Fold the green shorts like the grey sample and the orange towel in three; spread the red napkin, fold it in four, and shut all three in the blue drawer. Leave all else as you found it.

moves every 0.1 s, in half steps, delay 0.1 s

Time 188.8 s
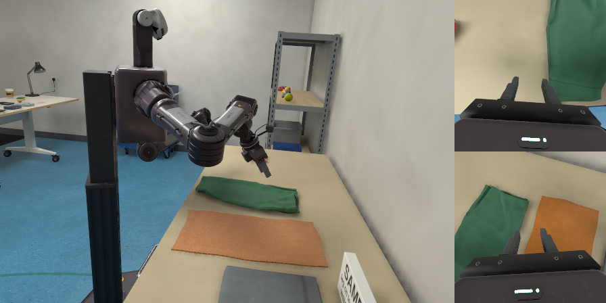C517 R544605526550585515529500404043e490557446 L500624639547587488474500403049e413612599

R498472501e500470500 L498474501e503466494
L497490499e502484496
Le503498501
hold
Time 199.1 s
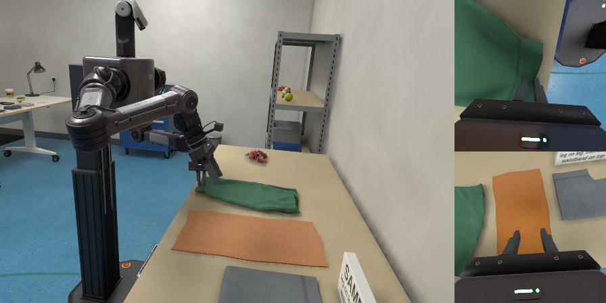C517 R500599488551585492484500401043e416551441 L479654598508600499401508513014e396602639

L499502503500500500493
L497504502
hold
hold
hold
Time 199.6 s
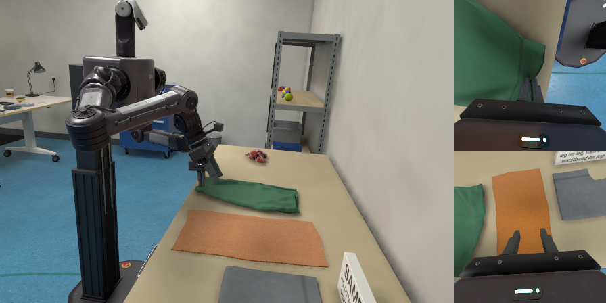C517 R500599488551585492484500401043e416551441 L479654598508600499401508513005e396602639

hold
L497502502
hold
L497504502
hold
hold
hold
hold
hold
hold
hold
L497502502
hold
L497504502
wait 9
L497502502
hold
L497504502
hold
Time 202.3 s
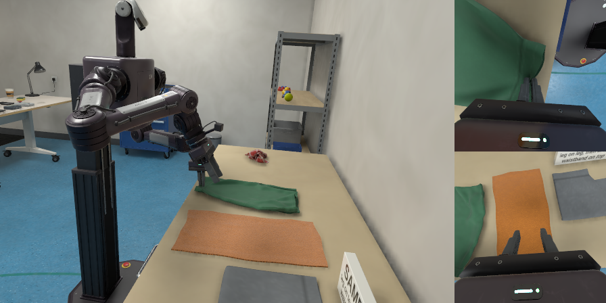C517 R500599488551585492484500401043e416551441 L479654598508600499401508513005e397602639

hold
hold
hold
hold
hold
hold
hold
hold
hold
L497502502
hold
L497504502
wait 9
L497500502
hold
L497500502498500501495
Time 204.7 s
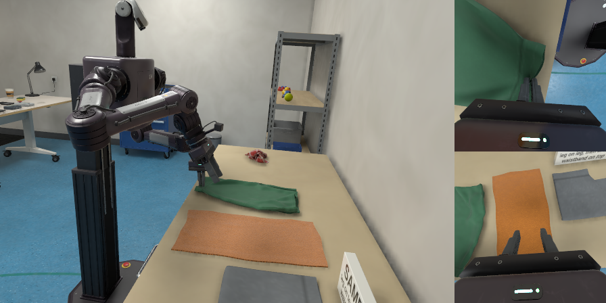C517 R500599488551585492484500401043e416551441 L479654598508600499401508513004e397602639

L497498502
L501490502
L505482501
L512474500
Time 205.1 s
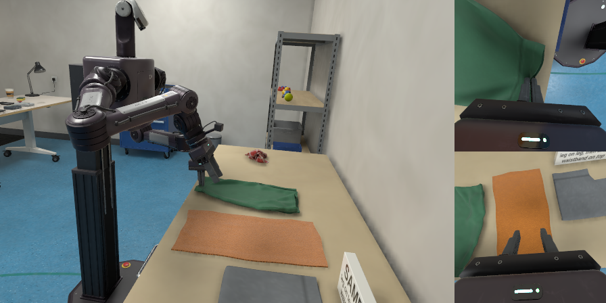C517 R500599488551585492484500401043e416551441 L479653598508600498401508513003e396602639

L516466500
L520456498
L520454498
L512470500
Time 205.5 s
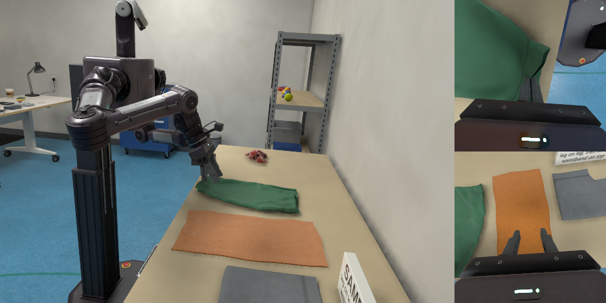C517 R500599488551585492484500401043e416551441 L483646597508600498401508513003e402603641

hold
hold
hold
L501502502
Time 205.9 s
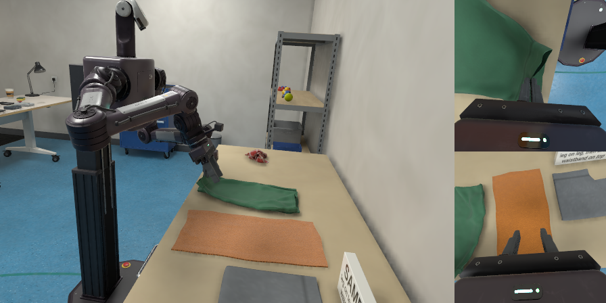C517 R500599488551585492484500401043e416551441 L484642597508600498401508513003e405603641

L505510501500500496500
L509518499500500493500
L509522499500500493500
L512522500499500491500
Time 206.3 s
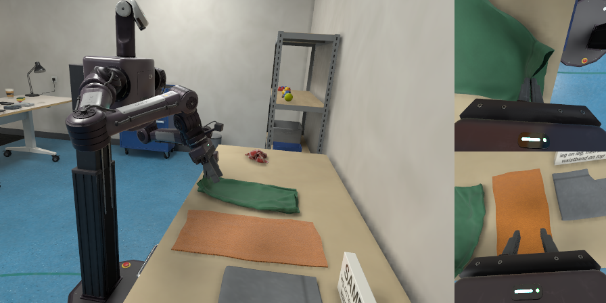C517 R500599488551585492484500401043e416551441 L486644597510599499401510513003e404603640

L512522500499500491500
L512522500499500491500
L512522500499500491500
L509520499498502492510
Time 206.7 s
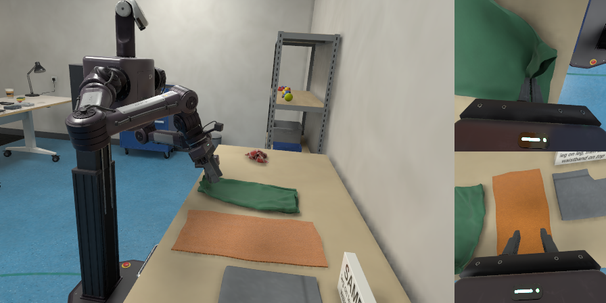C517 R500599488551585492484500401043e416551441 L489649596516599498402516513003e402604638

L501514502500502496507
L492506502501500497516
L489500504
L486500504500500500516
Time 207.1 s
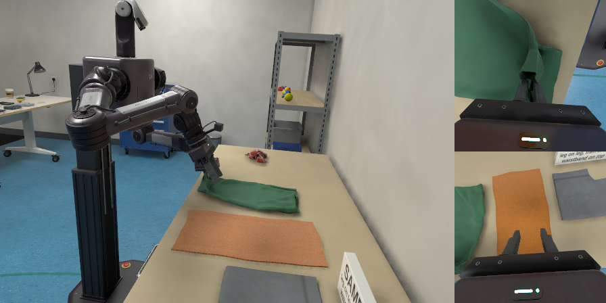C517 R500599488551585492484500401043e416551441 L489652596520598498403520514013e399603636

L488500503
L488500503498500501511
L488500503
L489500502
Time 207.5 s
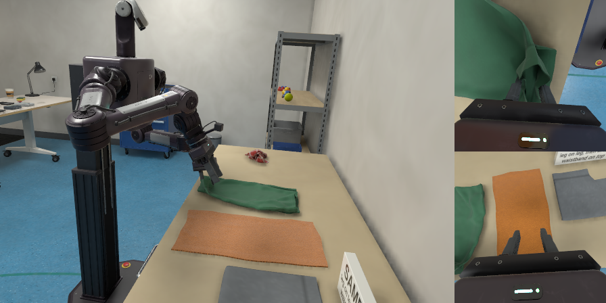C517 R500599488551585492484500401043e416551441 L487652597520598498403520514038e397603637

L492500502
hold
hold
hold
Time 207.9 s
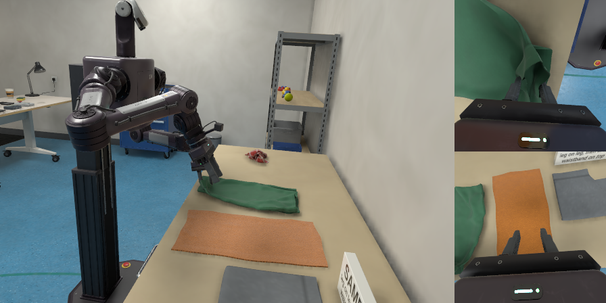C517 R500599488551585492484500401043e416551441 L485652597520598497403520513038e395602638

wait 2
L501502502
L501504502
L498504501
L498504501
L498504501
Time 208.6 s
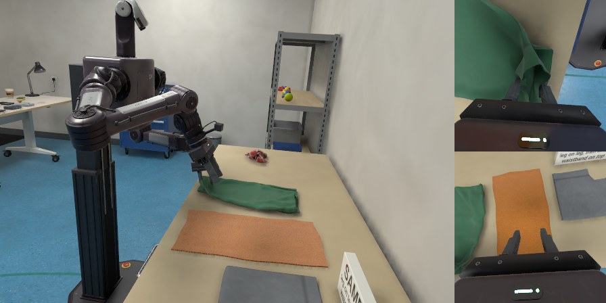C517 R500599488551585492484500401043e416551441 L486653597520598497403520513038e395602637

hold
hold
hold
L499504503500500500495
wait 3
